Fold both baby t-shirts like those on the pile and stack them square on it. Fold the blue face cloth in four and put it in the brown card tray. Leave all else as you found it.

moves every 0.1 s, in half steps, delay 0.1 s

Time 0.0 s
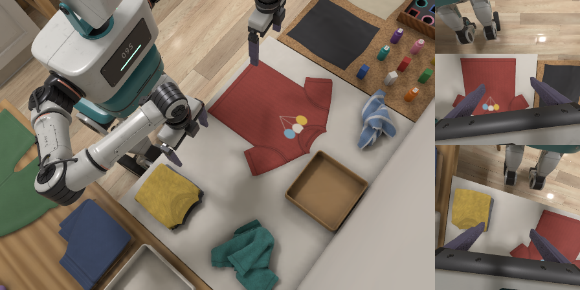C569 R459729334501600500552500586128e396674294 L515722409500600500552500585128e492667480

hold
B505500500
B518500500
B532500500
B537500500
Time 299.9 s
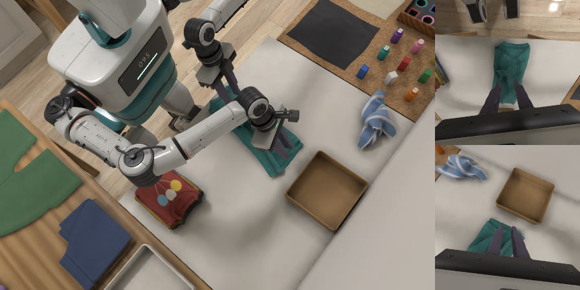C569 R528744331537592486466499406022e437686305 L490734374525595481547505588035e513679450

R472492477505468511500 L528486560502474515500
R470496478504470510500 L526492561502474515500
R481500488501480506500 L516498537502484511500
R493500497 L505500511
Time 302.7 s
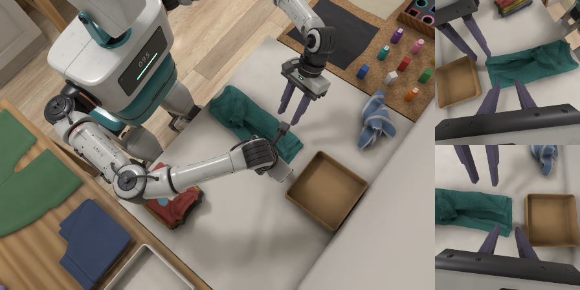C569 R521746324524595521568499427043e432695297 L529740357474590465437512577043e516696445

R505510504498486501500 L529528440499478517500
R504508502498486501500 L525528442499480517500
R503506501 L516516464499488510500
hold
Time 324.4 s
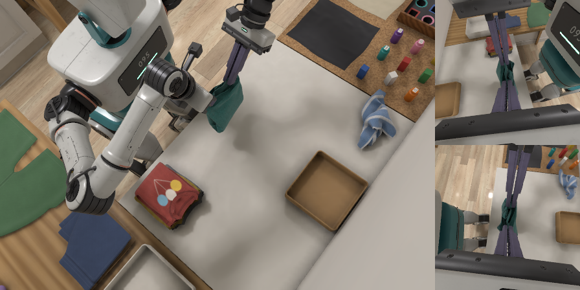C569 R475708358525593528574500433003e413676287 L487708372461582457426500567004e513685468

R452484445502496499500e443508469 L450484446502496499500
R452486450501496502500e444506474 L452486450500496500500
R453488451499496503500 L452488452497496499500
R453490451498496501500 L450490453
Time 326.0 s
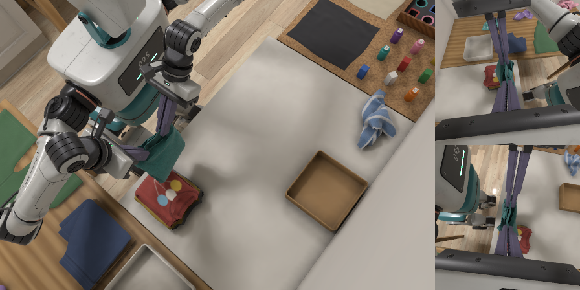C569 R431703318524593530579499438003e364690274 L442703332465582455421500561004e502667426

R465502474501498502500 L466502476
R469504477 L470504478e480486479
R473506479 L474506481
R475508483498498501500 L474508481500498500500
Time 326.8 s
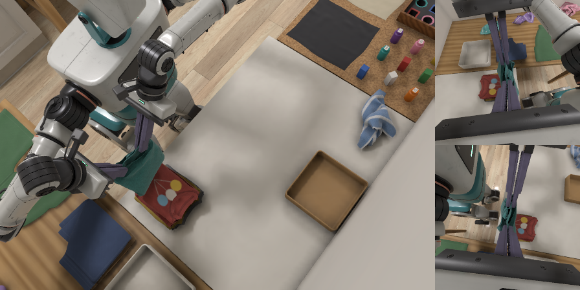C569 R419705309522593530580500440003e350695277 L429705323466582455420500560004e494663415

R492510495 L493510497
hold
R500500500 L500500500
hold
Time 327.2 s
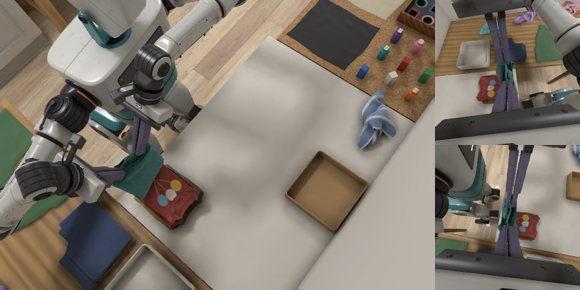C569 R416708308522593530580500440003e347696278 L427707322465582455420500560004e493663413

hold
hold
hold
hold
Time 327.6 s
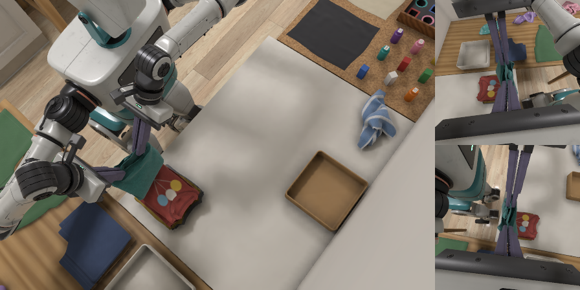C569 R416708308522593530580500440003e347696278 L427707322465582454420500560004e493663413

hold
hold
hold
hold
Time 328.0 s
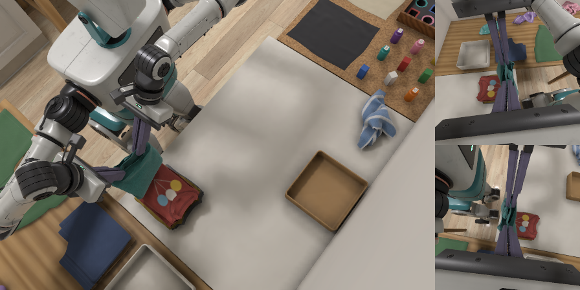C569 R416708308522593530580500440003e347696278 L427707322465582455420500560004e493663413

hold
R500502500 L500502500
R500512500 L502512499
R502524499 L502524499
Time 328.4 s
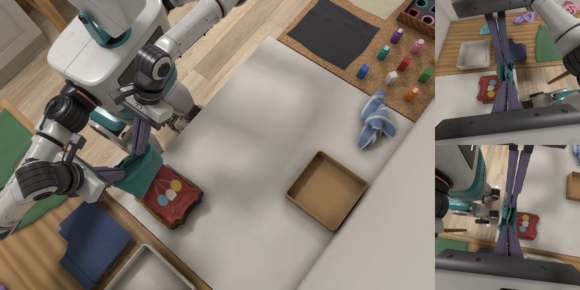C569 R416708308522593530580500440003e347696278 L427707322465582454420500560004e493664413

R502526499 L502526499
R503520498 L503522498
R511514491499500498500 L511514491499498498500
R520510483498500497500 L521510485498498497500
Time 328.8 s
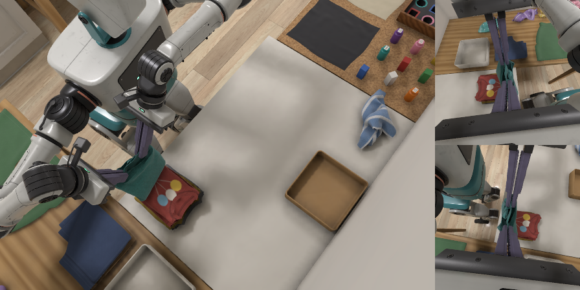C569 R416713307522593530580500440003e344698279 L427712322465582455420500560004e495666413

R529508478497500495500 L530508477497500495500
R537508472497500495500 L537508472495500496500
R542512469497500495500 L540514470495500496500
R544520468496500493500 L544518468496500493500
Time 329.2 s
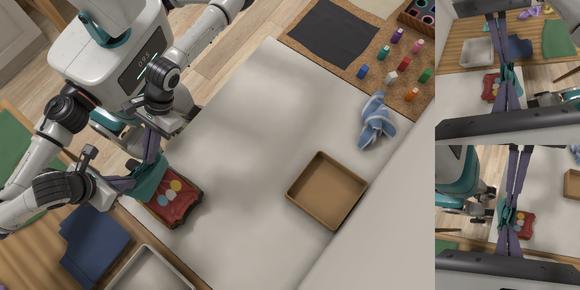C569 R423715303525593528580497440003e346698278 L433715317468582452420503560004e495668412

R542524469493500493500 L543522466495498491500
R538524470493500493500 L539526469493498493500
R534526475495500491500 L534526475494500494500
R529526478496500493500 L530526479496500493500
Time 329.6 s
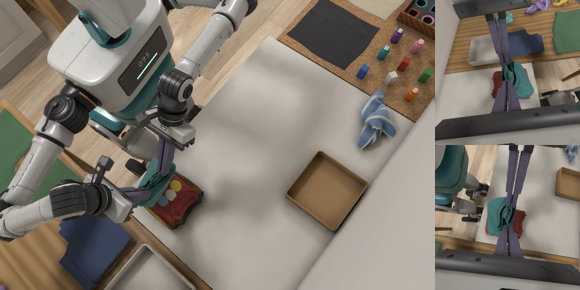C569 R432720296529592525580491440003e349699277 L442719310472582449420510559004e496671410

R523526481495500496500 L524526483496500493500
R521528485495500496500 L521528485497500495500
R518528487496500493500 L518528487495498496500
R513526490496500493500 L513526490495498496500
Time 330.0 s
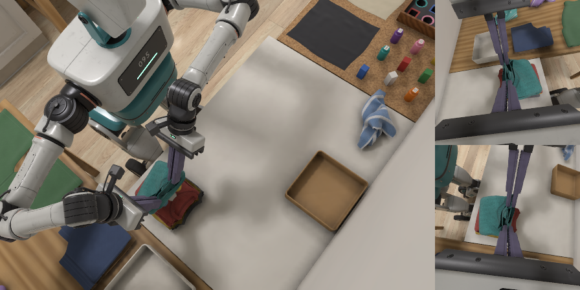C569 R437725292532592522579486441003e349700277 L448725306475581447421514560004e497675409

R506516494 L509516495498500497500
hold
L500500500
hold
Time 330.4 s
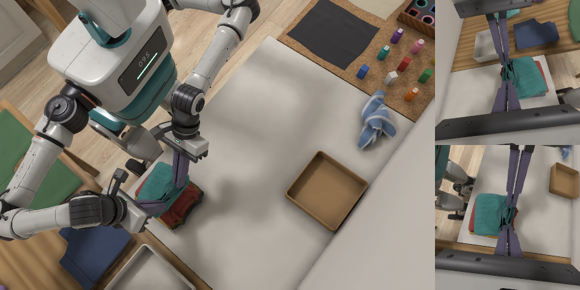C569 R439730290535591520579482441003e348701277 L450729304477581446421517559004e498676409

hold
hold
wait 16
R502512499498504497500 L502514496498504497500
R501526497496508493500 L506526494494508494500
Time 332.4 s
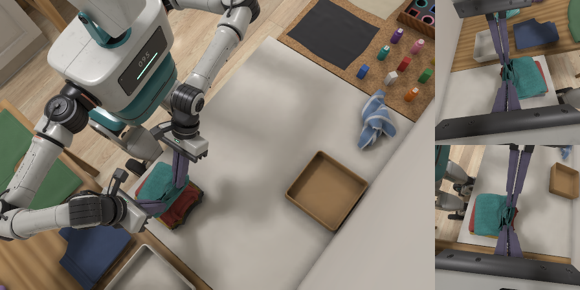C569 R439730290536591520579482441003e348701277 L450729304477581445421518559004e498676409

R501532497493510493500 L506530494493510493500
R501530497493510493500 L506530494493510493500
R501528497493508493500 L505530492493508493500
R501530497496508493500 L506530494493508493500
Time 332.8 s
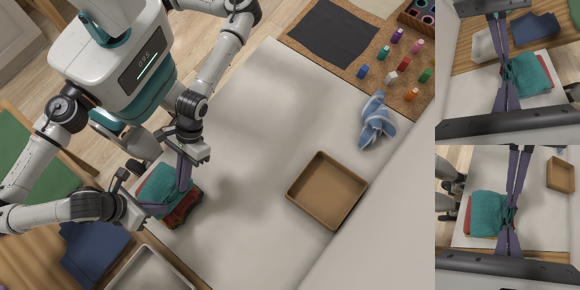C569 R440737289542590513573475436003e341701280 L451736303477579443427524564004e499680409

R502530496496508493500 L506530494495508491500
R503526498494506494500 L506528494496506493500
R502516499495504496500 L502516496
hold
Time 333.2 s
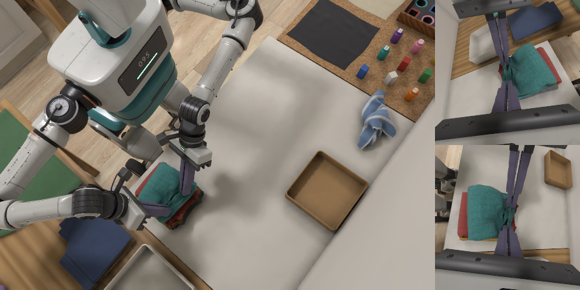C569 R440743289546588507569469434003e336701283 L453742302478578442432530566004e500683409

L500500500499500498500
hold
hold
hold
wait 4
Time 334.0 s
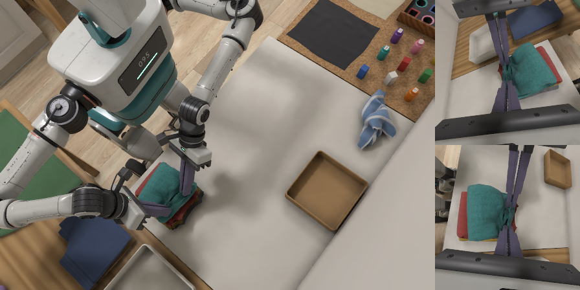C569 R440743289547588507568469434003e336701283 L452742302479578441432531566004e500683409

R498504501 L498504501
R498510501500500500510 L498508501500500500510
R499508498500498500508 L500508500500500500507e498494501
R501504497500498500519 L502504499500498500518e498494501
R503502498 L503502498
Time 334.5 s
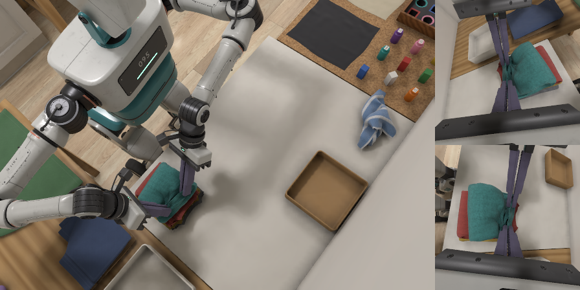C569 R440744289547588507569469434003e335701283 L452744302478578441432531566004e500683408

R507502496500498500500 L505502497500498500519
R513502490500496500500 L512502493500496500500
R518502484500494500510 L516502488500494500500
R523502481500494500500 L521504485500494500500
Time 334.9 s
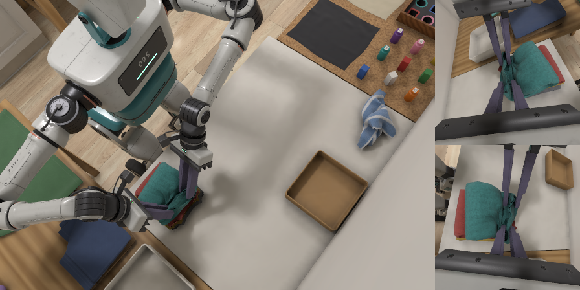C569 R441744288546588508570469435013e337701282 L454744301480578441430531565023e500683408

R527504479500494500511 L524504483500494500500
R528504480499494498500 L523502481500494500500
R523500484499494498500 L518500484500494500500
R515492486501496502500 L514492489501496502500
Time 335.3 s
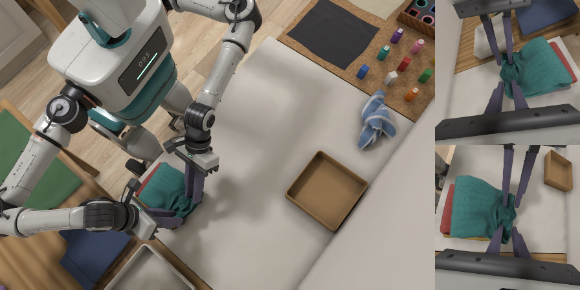C569 R447745283546588511573469439024e343702279 L459744297482578440427531561023e499684407

R511482491502498503500e523492491 L511482491502496503500e499502498
R509470495502498503500 L506472494e494486499
R505462497502498503500 L502462499502498503503e494480501
R498460501504498507500 L498458504504498507500
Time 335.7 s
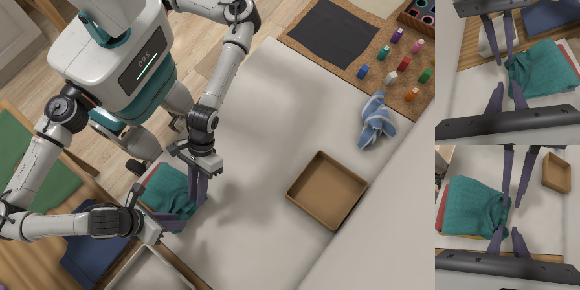C569 R450741281544589513575471440024e348701277 L461741295483578441425529560023e498683406

R495458508505498509504 L495458508507498507505
R491456515508498509500 L490456514508498509500
R484452519508500509506 L484452519508498509500
R479448527508500509500 L479448527506498510500
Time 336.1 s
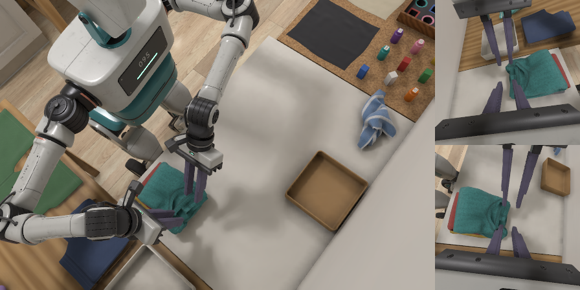C569 R449732283539591518577479440024e354700275 L460731297479580444423522560028e497680406

R478448530506498510500 L477448531506500510500
R485468518 L485468521
L494490506503500501503
hold
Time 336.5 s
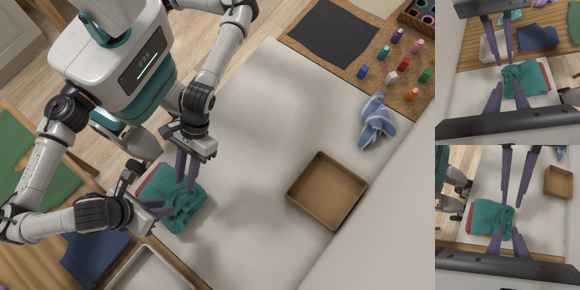C569 R445722288533592521579485440025e357698274 L456722302474581447421515560028e497676409

R500500500
hold
hold
hold
R469510522505498504505 L465510524503498505504
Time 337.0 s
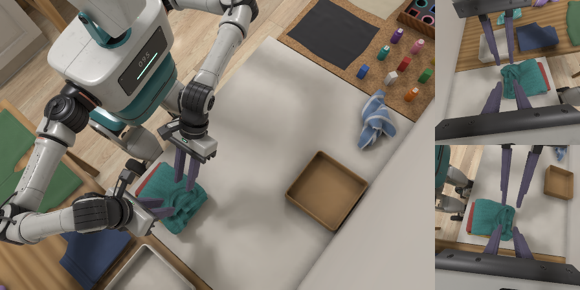C569 R444722288533592522579486440030e357698274 L455721302475581448421514560031e497676408

R439520545507494507510 L434520545505494509509
R432522547505492509500 L432522549505492509500
R446522538506494510500 L444522542505494509500
R459524528505496509500 L456524532505496509500
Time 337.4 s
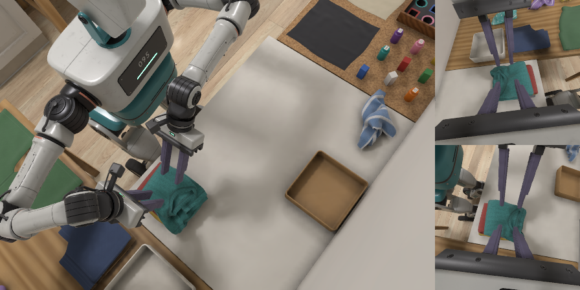C569 R434725295528592526581491443040e349699277 L445725310473581449418509557040e498673411

R467526523503498505500 L465526524504498507500
R474526519505498504500 L472526520505498504500
R477528516505498504500 L478528514504498502503
R483528511503498505500 L483530511502500503500
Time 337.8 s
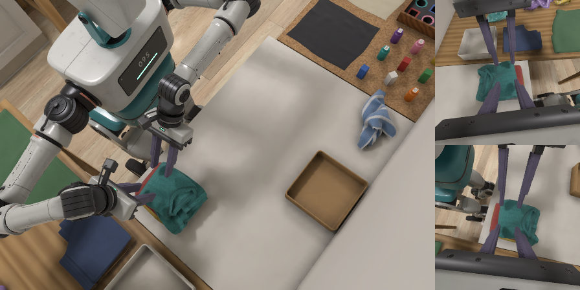C569 R427731301523593529583497444040e343700279 L436730316470582451417503555040e498673412

R490526506 L488528507502500503500
R497518502501498502500 L498516504
L498506501501500502500
hold
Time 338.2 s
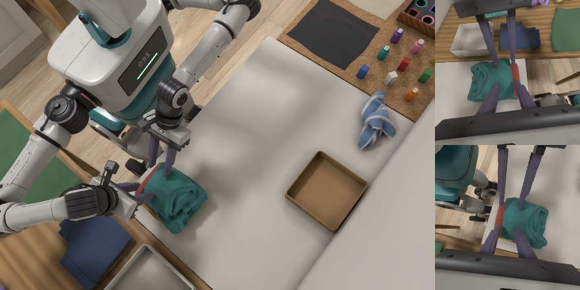C569 R424736302521593531584500445040e340701281 L434736317469582452416500555043e498675411

hold
hold
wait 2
R495512503500500500508 L495512503500500500505
R491526505 L493524507
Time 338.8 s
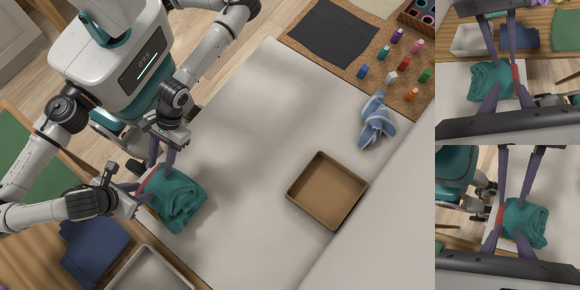C569 R424736302521593531584500445040e340701281 L434736317468582452416500555043e498675411

R493532504 L494532506
R498530501 L498532501e500504496
R500526500 L500528500
R500522500500500500490 L500522500500500500491
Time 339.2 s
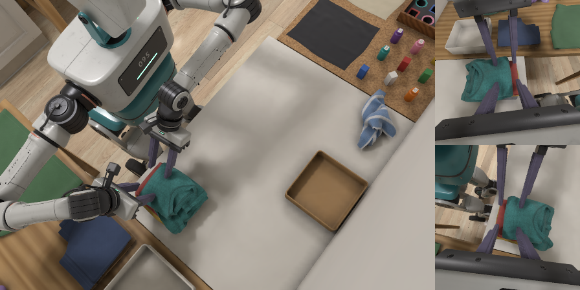C569 R423743303521593531584500445048e337701282 L433742318468582452416500555048e499676410

R502512499 L502512499
R504504495500500500481 L503504498500500500482
R506500494 L507502496
R507500496500500500490 L507502493502500499490
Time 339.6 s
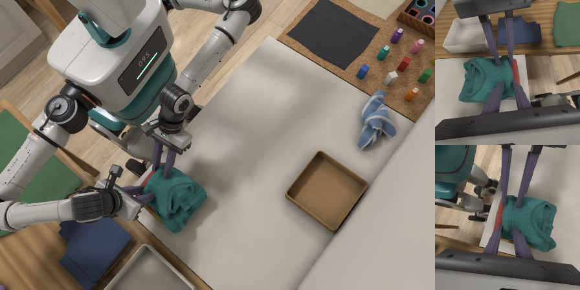C569 R423745303521593531584500446029e336701283 L433745318468582452416500555030e499677410

R507500496 L507502493
R506500494500500500490 L504502495500500500490
R506500494 L505500497
R504500495500500500495 L505500497500500500494
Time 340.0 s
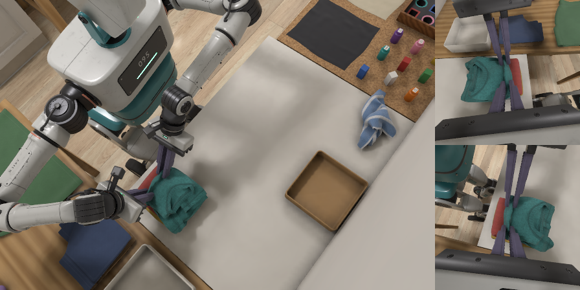C569 R425745302521593532584500446010e338701282 L434745317469582452416500555011e499678409

R502500496500502500495 L504498495500500500494
R502498499
R502494499 L500496500
R500490500 L500490500500502500500
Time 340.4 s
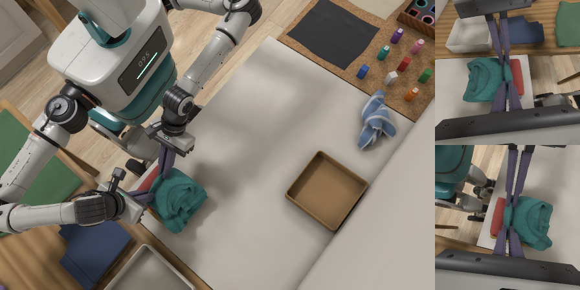C569 R425745301521593532583500445007e338701282 L435744316469582452416500555007e499678410

R498486501498502501500 L500484500500504500500
R497484502 L498482501
R498488501500502500500
L500496500
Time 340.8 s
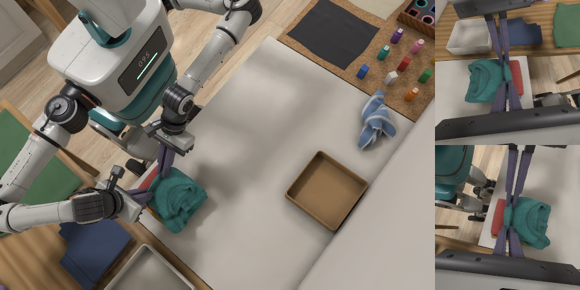C569 R425742301521593531583500444007e339701281 L435741316468582452417500556007e499678410

R500500500
hold
hold
R495500503500502500500 L495500503500502500500
R490500506500504500500 L491500505500504500500
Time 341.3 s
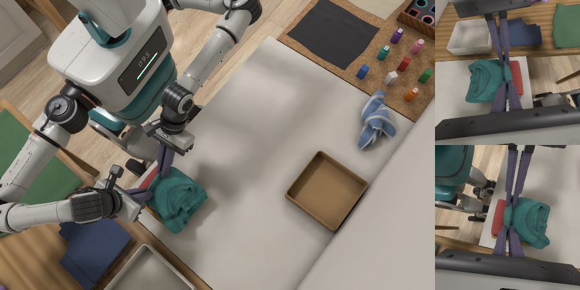C569 R425741302521593531583500444007e339701281 L435741316468582452417500556007e499678410

R488500507500504500500 L490502506500506500500
R488502507500504500500 L490502506
R488504507500504500500 L491502508500504500500
R488504507500506500500 L491504508500506500500
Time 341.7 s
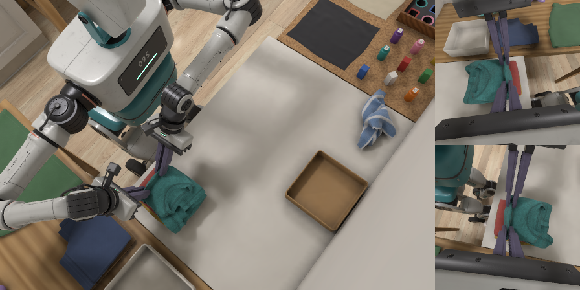C569 R423742303522593530581500441007e336701283 L433741317466582453419500559007e499678410

R488504507500506500500 L491506505500506500500
R490506506500506500500 L493506504500506500500
hold
R498502501
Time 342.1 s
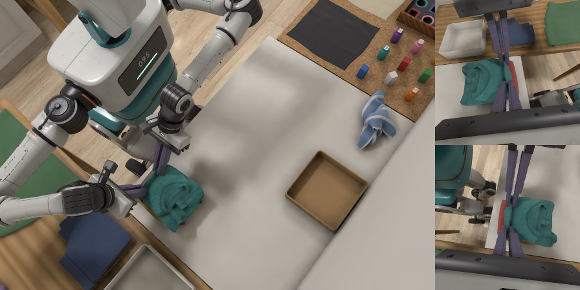C569 R420743305524593529578499438007e332701286 L431742319464582455422500562007e500679410

L500502500
hold
hold
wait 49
R493502504e496506500 L495500503
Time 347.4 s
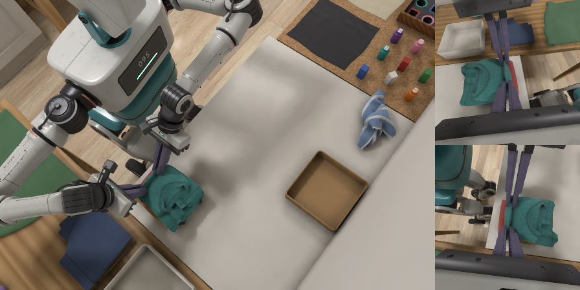C569 R420743305524593529578500437007e332701286 L431742319464582455422500562007e500679410

R488502507e491506505 L488502507
R488502507e491504505 L488502507
R491502505500500500505 L493502507500500500505
R495504503 L494502506
